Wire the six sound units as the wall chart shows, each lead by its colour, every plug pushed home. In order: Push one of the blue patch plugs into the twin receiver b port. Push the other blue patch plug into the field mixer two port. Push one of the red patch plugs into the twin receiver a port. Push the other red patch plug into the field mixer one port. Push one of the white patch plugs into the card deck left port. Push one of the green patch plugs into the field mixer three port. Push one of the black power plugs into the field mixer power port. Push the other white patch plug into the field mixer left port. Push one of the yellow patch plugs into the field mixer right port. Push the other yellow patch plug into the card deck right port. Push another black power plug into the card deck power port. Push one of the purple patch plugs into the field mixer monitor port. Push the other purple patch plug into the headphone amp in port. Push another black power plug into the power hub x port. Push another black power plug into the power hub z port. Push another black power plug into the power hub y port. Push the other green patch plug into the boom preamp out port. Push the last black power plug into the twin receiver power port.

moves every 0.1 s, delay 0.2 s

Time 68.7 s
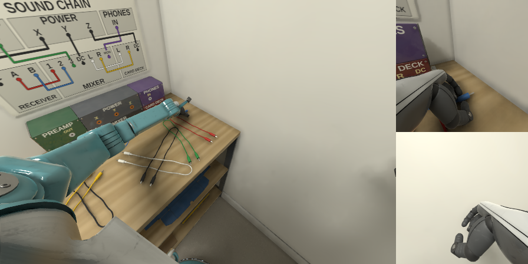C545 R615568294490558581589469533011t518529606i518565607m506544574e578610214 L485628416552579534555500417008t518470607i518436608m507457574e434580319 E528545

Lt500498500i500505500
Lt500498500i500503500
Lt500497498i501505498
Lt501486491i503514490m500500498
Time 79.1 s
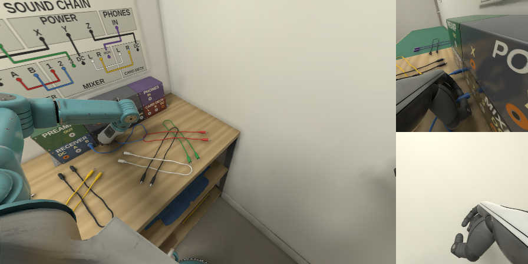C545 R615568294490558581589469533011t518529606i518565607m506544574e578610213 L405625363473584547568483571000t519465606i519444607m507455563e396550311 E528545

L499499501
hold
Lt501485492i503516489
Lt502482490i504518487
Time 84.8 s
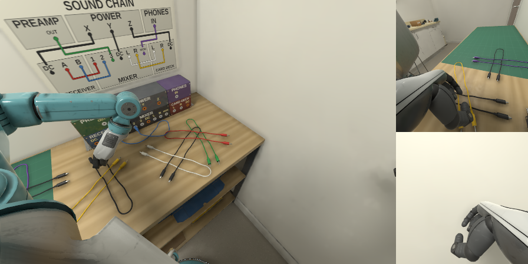C545 R615568294490558581589469533011t518529606i518565607m506544574e578610211 L420607326453585523516483597011t517472607i518435607m506457574e394545309 E528545

B501500545
B500500531
B500500514
hold
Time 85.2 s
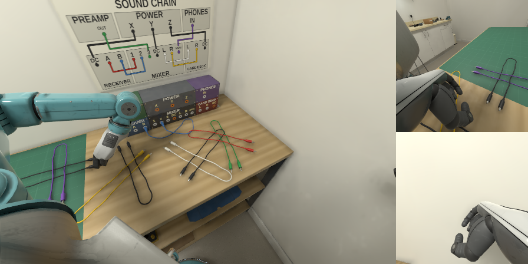C545 R615568294490558581589469533011t518529606i518565607m506544574e578610212 L420607326453585523516483597011t517472607i518435607m506457574e393545308 E528545

hold
hold
hold
hold
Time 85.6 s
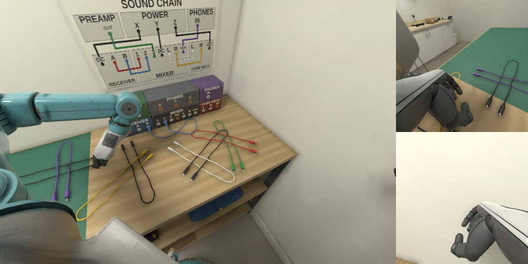C545 R615568294490558581589469533011t518529606i518565607m506544574e578610213 L420607326453585523516483597011t517472607i518435607m506457574e392545307 E528545

hold
L504499501502499500500
L508498501505498500500
L512499502509495500500
L515499503512493500500
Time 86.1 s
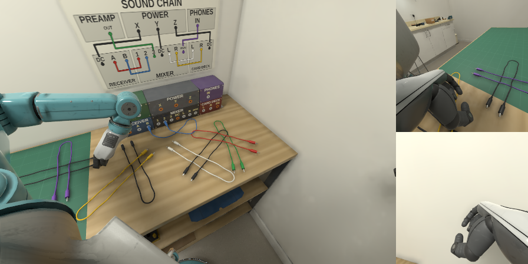C545 R615568294490558581589469533011t518529606i518565607m506544574e578610213 L421607326453585524515482597011t517472607i518435607m506457574e392545307 E528545

L521499504515490499500
L526500505518488498500
L530501506519486497500
L531500506518485495500
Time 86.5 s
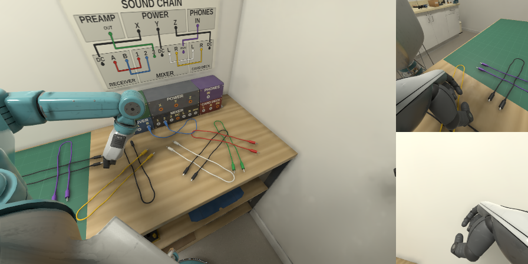C545 R615568294490558581589469533011t518529606i518565607m506544574e578610213 L428606328450580533505465594011t517472607i518435607m506457574e394546309 E528545

L532500507517485493500
L533501507516485492500
L533501506514484491500
L533500507513484490500
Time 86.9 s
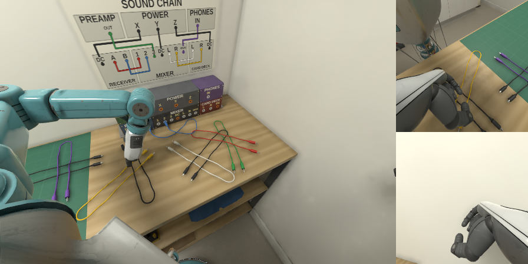C545 R615568294490558581589469533011t518529606i518565607m506544574e578610213 L441606331447573543483441579011t517472607i518435607m506457574e399547313 E528545

L533501507512483489500
L533501507510483489500
L533501507509483488500
L533501507508482487500e510500507
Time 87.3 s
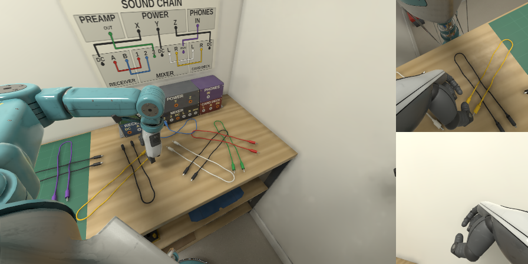C545 R615568294490558581589469533011t518529606i518565607m506544574e578610213 L454606334447572545460432562011t517472607i518435607m506457574e404549318 E528545

L533501506506482486500
L532501507505482486500
L532501507504482486500
L532501507503482485500
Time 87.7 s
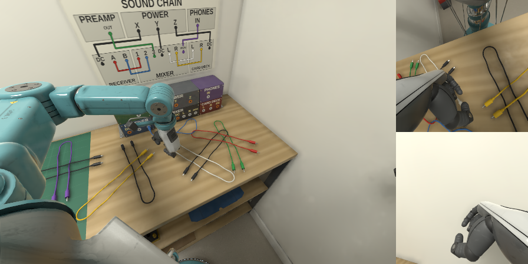C545 R615568294490558581589469533011t518529606i518565607m506544574e578610213 L470606337449577539432437536011t517472607i518435607m506457574e410549321 E528545

L532502506501482485500
L531502506500482485500
L531502506499482485500
L531502507499482485500
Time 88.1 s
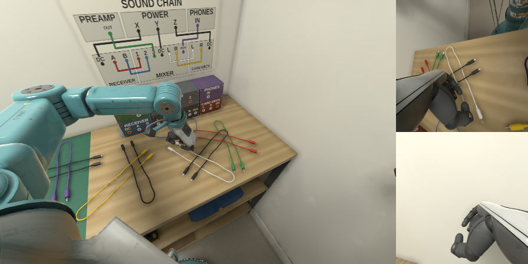C545 R615568294490558581589469533011t518529606i518565607m506544574e578610213 L484607339457586529413452512011t517472607i518435607m506457574e414552323 E528545

L530502507498482486500
L530502507497482486500
L530503506496482485500
L529503506495482485500
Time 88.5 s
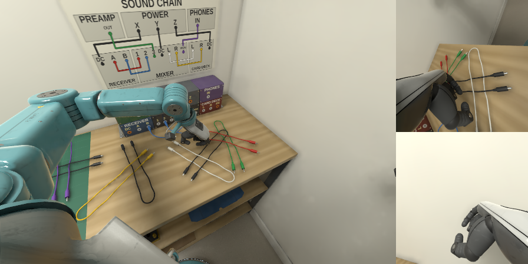C545 R615568294490558581589469533011t518529606i518565607m506544574e578610213 L497609341468593518405470490011t517472607i518435607m506457574e418556324 E528545

L529503506494483485500
L529503506494483485500
L529503506493483486500
L529503505492483486500e513511500
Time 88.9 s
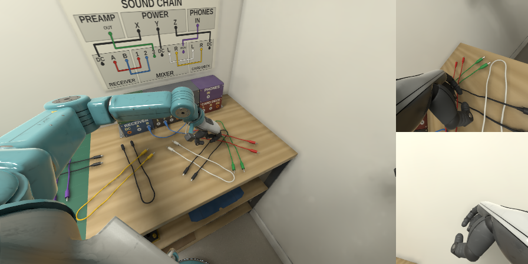C545 R615568294490558581589469533011t518529606i518565607m506544574e578610213 L512610344489599503408490463011t517472607i518435607m506457574e423561325 E528545

L529503505492483486500
L528504505491483486500
L528504506490483486500
L528504506490483487500
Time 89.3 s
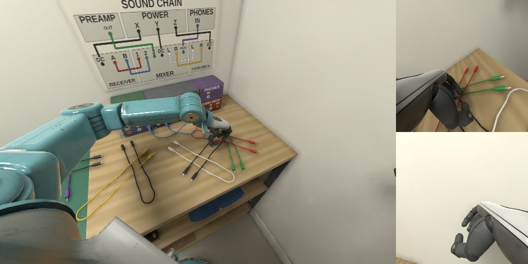C545 R615568294490558581589469533011t518529606i518565607m506544574e578610213 L526611346510599491419503441011t517472607i518435607m506457574e429566325 E528545

L528505505490483487500
L528505505490483487500
L527506506489484487500
L526506505489484487500
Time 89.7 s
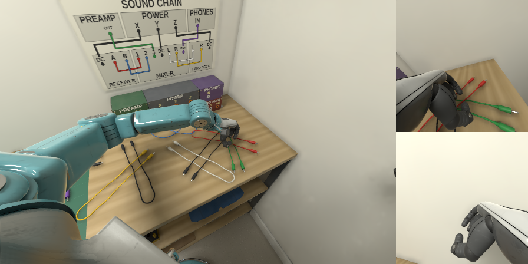C545 R615568294490558581589469533011t518529606i518565607m506544574e578610213 L539613347533593481438506422011t517472607i518435607m506457574e436574323 E528545

L523507504491487490500
L520507503494491493500
L516507503497495496500
L512507502
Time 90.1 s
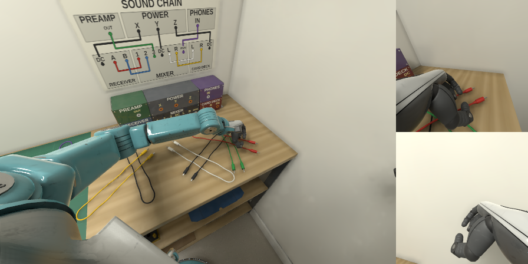C545 R615568294490558581589469533011t518529606i518565607m506544574e578610213 L551615349553581476458501409011t517472607i518435607m506457574e444582319 E528545

L506505502
L502502501
L500501500
hold
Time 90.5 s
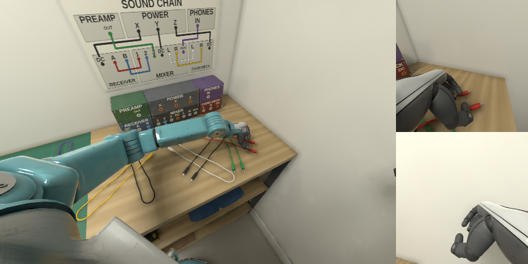C545 R615568294490558581589469533011t518529606i518565607m506544574e578610213 L556618350557579476462500408011t517472607i518435607m506457574e449584318 E528545

hold
hold
L506501497
L511502493
L515506491500501500500
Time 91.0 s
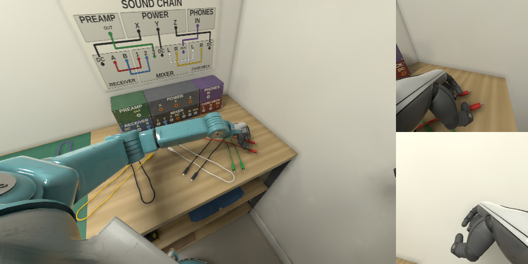C545 R615568294490558581589469533011t518529606i518565607m506544574e578610213 L556618350557579477462500408011t517472607i518435607m506457574e449584318 E528545

L516511490500502500500e513502498
L511514494500502500500
L504513498
L500512499
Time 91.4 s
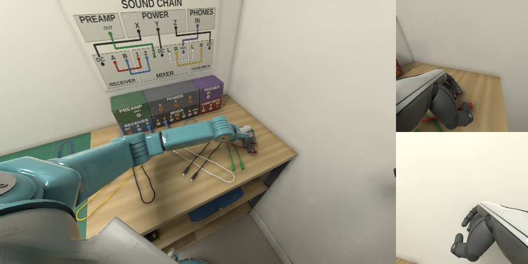C545 R615568294490558581589469533011t518529606i518565607m506544574e578610213 L561620347556579476461500408011t517472607i518435607m506457574e454585317 E528545

L499512500
L499510501
L499508501
L499505500
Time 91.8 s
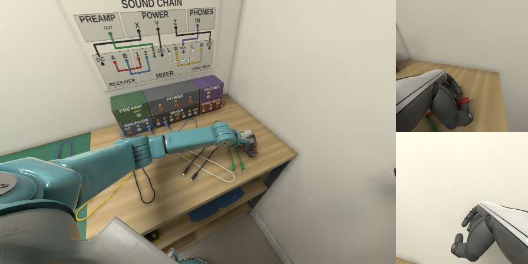C545 R615568294490558581589469533011t518529606i518565607m506544574e578610213 L563626346556579475459500409011t517472607i518435607m506457574e455587315 E528545

L500504500
L500502500
hold
Lt500497500i500502500
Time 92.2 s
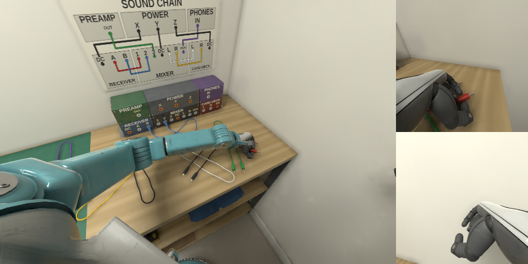C545 R615568294490558581589469533011t518529606i518565607m506544574e578610213 L563629346556579475459500409011t517472607i518435607m506457574e455588315 E528545

Lt500495500i500505500
hold
Lt500497500i501505500
Lt500498500i501505500
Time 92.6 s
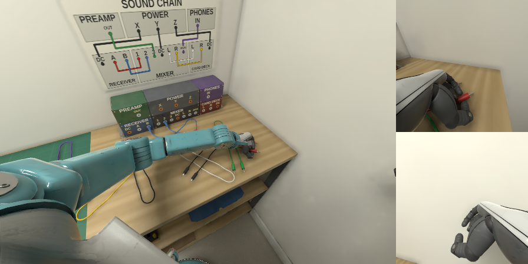C545 R615568294490558581589469533011t518529606i518565607m506544574e578610213 L563629346556579475459500409010t518471607i518436608m506457574e455588315 E528545

Lt500498500i501505500
Lt500498500i500505500
Lt500496497i500505497
Lt502485491i503514490m500500498
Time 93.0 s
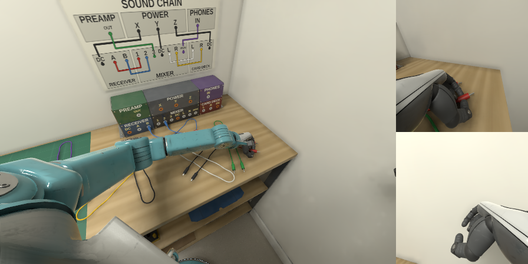C545 R615568294490558581589469533011t518529606i518565607m506544574e578610213 L563629346556579475460500409002t518467607i519442608m506457574e455588315 E528545

Lt503476483i505522482m501500497
L500500500t502479487i504519486m501500497
L500497500t502481489i504518489m500500497
L500493500t502484492i503515491m500500497
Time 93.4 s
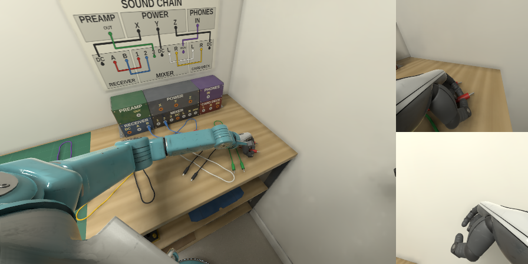C545 R615568294490558581589469533011t518529606i518565607m506544574e578610213 L563629346556579475460500409000t518465605i519444607m506457573e455588315 E528545

L500488500t501488494i502513493m500500497
L500485500m500500497
L500483500m500500497
L500484500
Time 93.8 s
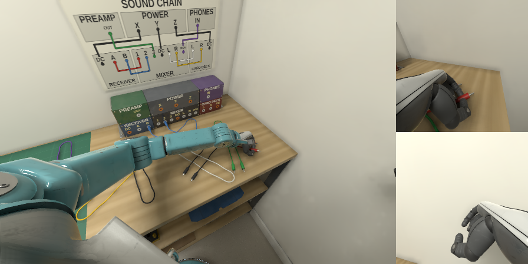C545 R615568294490558581589469533011t518529606i518565607m506544574e578610213 L562627346556579475460500409000t518464606i519444607m506457569e455587315 E528545

L500490500m500500497
hold
hold
Lm500498499
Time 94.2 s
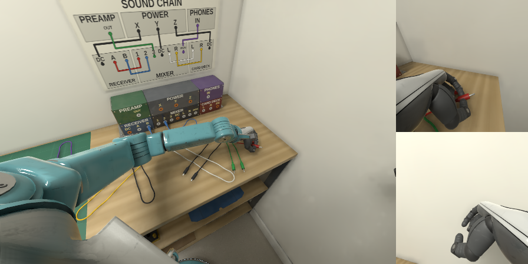C545 R615568294490558581589469533011t518529606i518565607m506544574e578610213 L562620346556579475460500409000t517465606i521444608m507457565e454585317 E528545

L500499500
L498497500501501501500
L495496501503503503500
L493496501506506506500
L491496500508508509500
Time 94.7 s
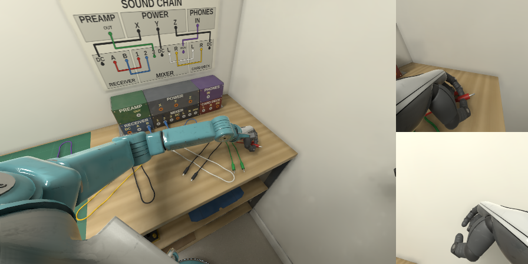C545 R615568294490558581589469533011t518529606i518565607m506544574e578610213 L562619346556579475459500409000t517465606i521444608m507455563e454585317 E528545

L488496501511510512500
L485497501513513514500t503487493e495481512
L484497501513514515500e495479512
L483497501513514516500
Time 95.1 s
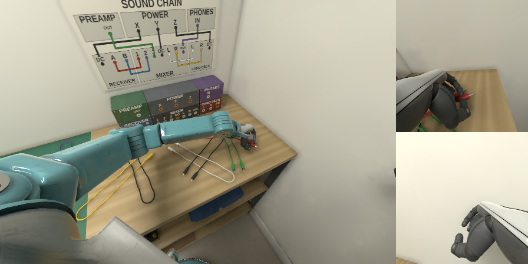C545 R615568294490558581589469533011t518529606i518565607m506544574e578610213 L557618347540590481447506416000t517465606i521444608m507455563e452581320 E528545

L482497501512515516500
L481497501511515516500
L480498502511515516500t503486492i501514491
L481498501511516516500t503487493i501513492
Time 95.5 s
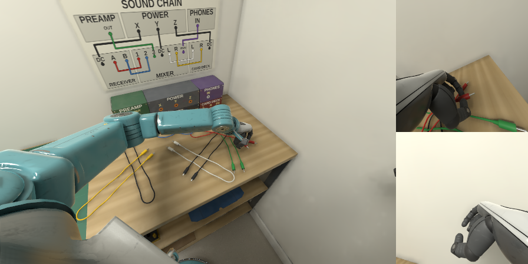C545 R615568294490558581589469533011t518529606i518565607m506544574e578610213 L548617348515599494428507431000t518465606i521444608m507455563e451573325 E528545

L480498501510516516500
L480499501509516516500i502512493
L480499501508516516500
L479499502508516516500
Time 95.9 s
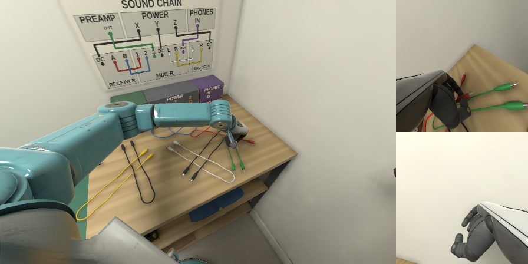C545 R615568294490558581589469533011t518529606i518565607m506544574e578610213 L538617349491599510413497450000t519465606i519444607m507455563e449566327 E528545

L479499502508516517500
L479500501507517517500
L479500501506517516500t502486492i503514491e497485504
L478499502505517516500t501487493i502512492
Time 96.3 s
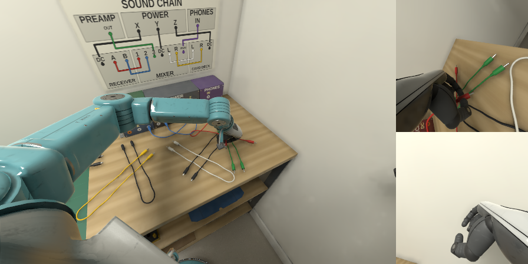C545 R615568294490558581589469533011t518529606i518565607m506544574e578610213 L529616351472592526406480471000t519465606i519444608m507455563e447561329 E528545

L478499502505517517500
L478500501504517517500
L477501501503518517500
L477501502503518517500
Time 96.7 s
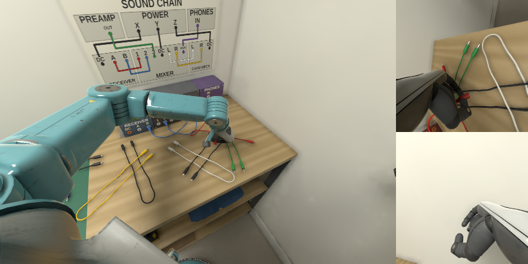C545 R615568294490558581589469533011t518529606i518565607m506544574e578610213 L519615352460581543409459493000t519465606i519444607m507455563e446555330 E528545

L477501502502518517500
L477500502501517516500
L476500502500517516500
L475501502499518517500
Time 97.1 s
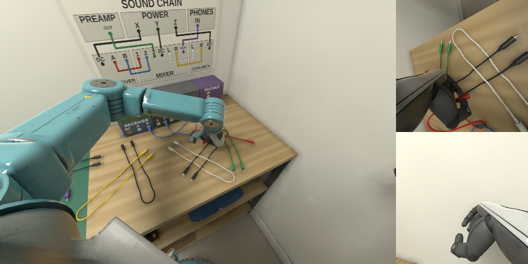C545 R615568294490558581589469533011t518529606i518565607m506544574e578610213 L510615353455570556421439512000t519465606i519444607m507455563e444552331 E528545

L476501502498518517500
L476502502498518516500
L475502502497518516500
L475501502496518516500
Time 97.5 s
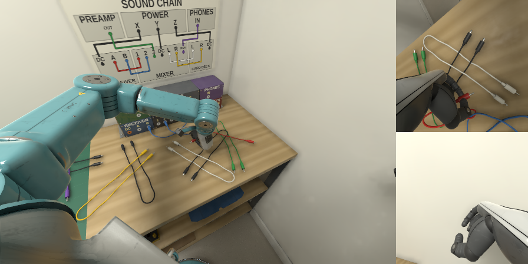C545 R615568294490558581589469533011t518529606i518565607m506544574e578610213 L498615355456558569448421533000t519465606i519444607m507455563e440550331 E528545

L475501503495518516500
L475502503495518515500e491492499
L475502503494518515500
L474502502493517515500
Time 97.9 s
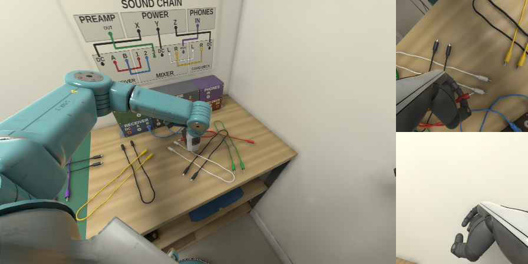C545 R615568294490558581589469533011t518529606i518565607m506544574e578610213 L488616356462553576475415547000t519465606i519444607m507455563e436548331 E528545

L474502503492517515500
L474502504491517514500
L474502503490517514500
L473502504489517514500
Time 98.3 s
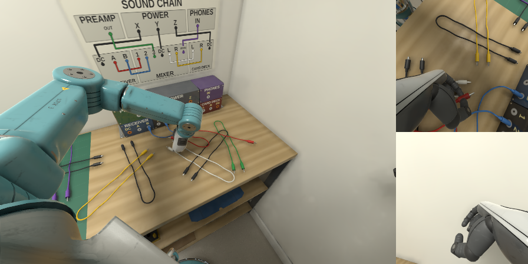C545 R615568294490558581589469533011t518529606i518565607m506544574e578610213 L476617358473554579511420559000t519465606i519444607m507455563e432545330 E528545

L473503504489517513500
L473503504488517513500
L473503504487516513500
L474503505486516512500t502486492i503514491
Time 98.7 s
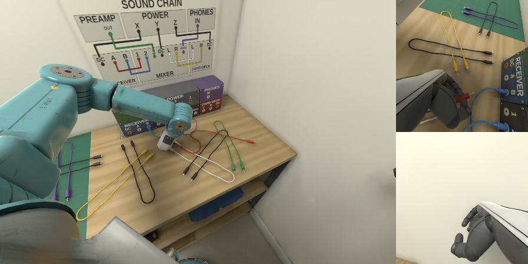C545 R615568294490558581589469533011t518529606i518565607m506544574e578610213 L466618359480561577539433563000t519465606i519444607m507455563e426544329 E528545

L473503506486516511500t501488494i502512493
L473504506485515511500e491495497
L473505507484515510500i502513492e494495498
L474505508484514509500
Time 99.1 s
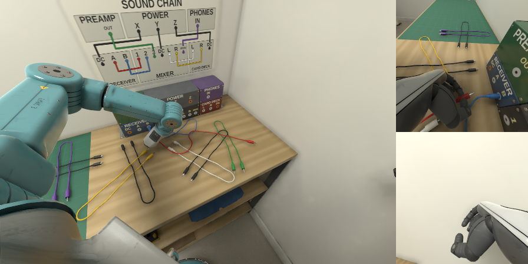C545 R615568294490558581589469533011t518529606i518565607m506544574e578610213 L453620361486575565567458561000t519465606i521444608m507455563e421543327 E528545

L476506508487511507500
L479506508491508505500
L483507509496504503500
L487507509499501501500
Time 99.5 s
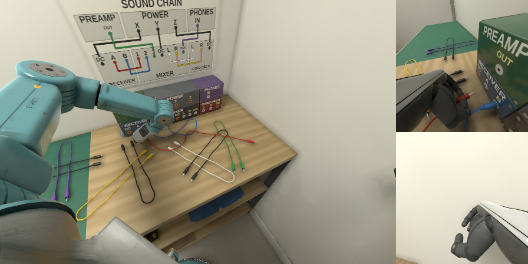C545 R615568294490558581589469533011t518529606i518565607m506544574e578610213 L444622363488585552581478555000t518465606i519444607m507455563e418541326 E528545

L492505506
L496503503
L499502502
L500501501
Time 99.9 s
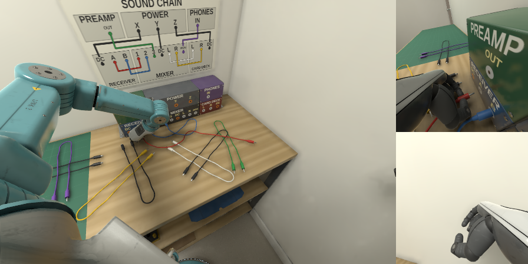C545 R615568294490558581589469533011t518529606i518565607m506544574e578610213 L438625367487586549583482553000t518465606i519444607m507455563e417542325 E528545

hold
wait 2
L499498502
L498497504
L497498505
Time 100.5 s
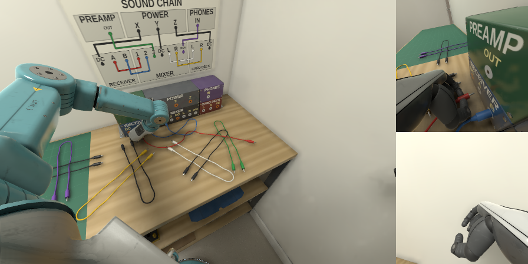C545 R615568294490558581589469533011t518529606i518565607m506544574e578610213 L437626367487586549583482553000t518465606i519444607m507455563e417543325 E528545

L497499504
L498500503
L499500503
L499500503
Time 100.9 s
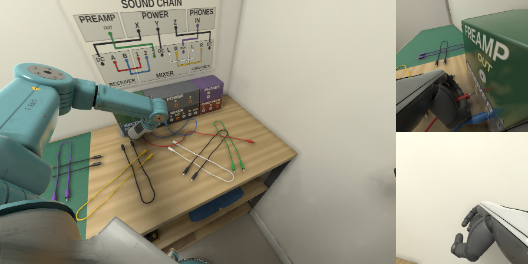C545 R615568294490558581589469533011t518529606i518565607m506544574e578610213 L436625369487586549583482553000t518465606i519444607m507455563e416542325 E528545

L499500502
L499500501
L498499501
hold
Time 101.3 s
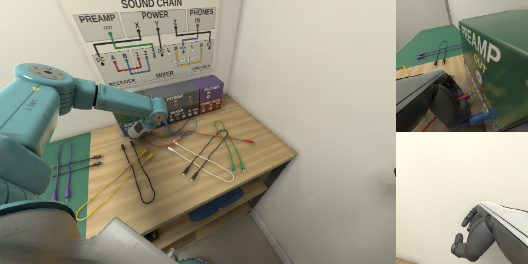C545 R615568294490558581589469533011t518529606i518565607m506544574e578610213 L436625370487586549583482553000t518465606i519444607m507455563e416542325 E528545

L498499501
L498499501
Lt503486492i503513492
Lt504483490i504516490
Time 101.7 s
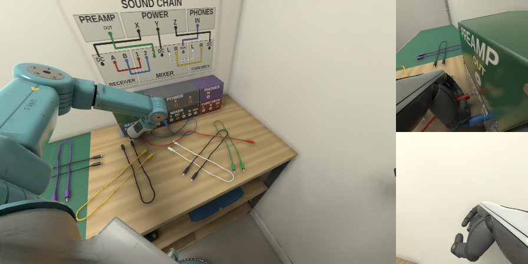C545 R615568294490558581589469533011t518529606i518565607m506544574e578610213 L435624370487586549583482553000t517465606i519444607m507455563e416542325 E528545

Lt504480487i504518487
Lt504477485i505520485
Lt505475483i506522483
Lt505473480i506524480
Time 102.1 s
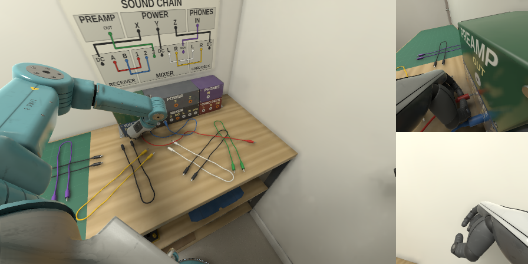C545 R615568294490558581589469533011t518529606i518565607m506544574e578610213 L435624370487586549583482553000t517465606i519444607m507455563e416542325 E528545

L498500502500501500500
L497499504
L496499505
L496499506
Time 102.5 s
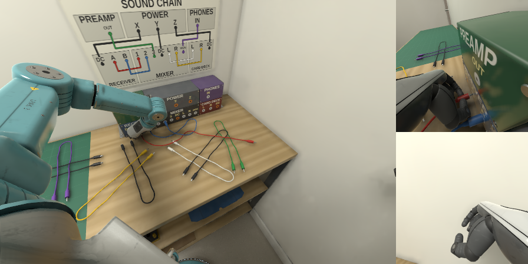C545 R615568294490558581589469533011t518529606i518565607m506544574e578610214 L435624371488586549584482552000t517464606i519444607m507455563e416542325 E528545

L497499505
L496499506
L496499507
L496499507501500500500
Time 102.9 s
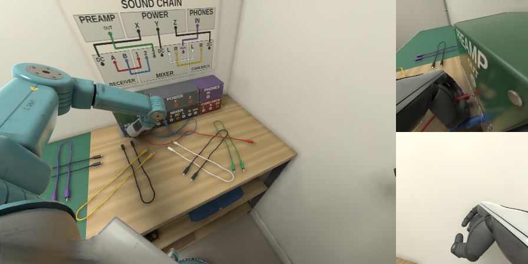C545 R615568294490558581589469533011t518529606i518565607m506544574e578610214 L434624372488587549584483552000t517464606i519444607m507455563e416542325 E528545

L496499508
L495499509
hold
hold
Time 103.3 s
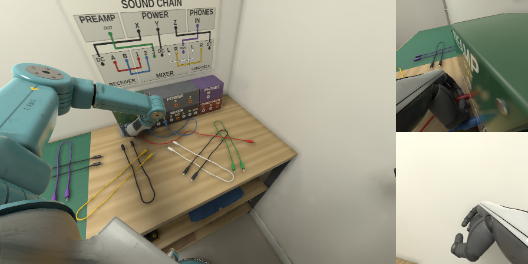C545 R615568294490558581589469533011t518529606i518565607m506544574e578610214 L434624373488586549584482552000t516464606i519444607m507455563e416542325 E528545

L498500503
L500500500
hold
hold
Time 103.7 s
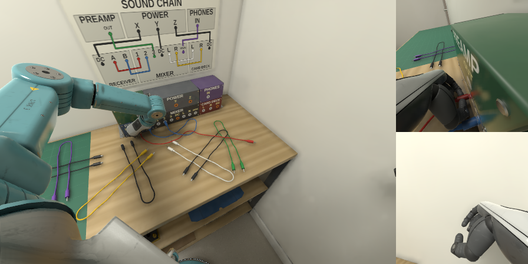C545 R615568294490558581589469533011t518529606i518565607m506544574e578610214 L434624373488586549584482551000t516464606i519444607m507455563e416542325 E528545

hold
Lt503485491i503514491
L500499500t499500500i500501500
L500497500t500501500i500499500
L500493501500501500500i500501500
L500486501t500500499i500500499
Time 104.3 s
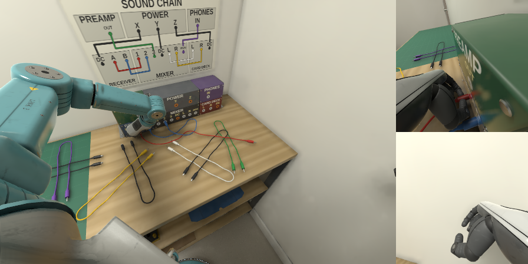C545 R615568294490558581589469533011t518529606i518565607m506544574e578610214 L434624373488586549584482552000t516465606i519444608m507455563e416542325 E528545

L501480500t500502500i500500499
L501476500t500507501i499493499m500501503
L501475499t501507501i499492500m500501507
L504483495501499500500t501504500m500502507e497491498
